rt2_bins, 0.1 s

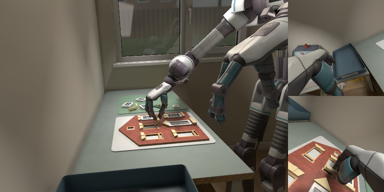R 653 -81 63, 2 -1 -100, 99 -15 2, 5, tips 21 44 153, 30 70 155, 6 70 155. L 673 484 285, 0 0 -100, -100 0 0, 119, tips 21 13 152, 30 -130 154, 6 -130 154. Base. Camera 977 780 418, -28 -92 -26, -95 30 -5

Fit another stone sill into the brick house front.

0 128 129 125 128 128 128 255 128 128 128 128 128 128 128 128 128 128 128 128 128 128 128 0 128 128 128 128 128 128 128 128 128 128 128 128
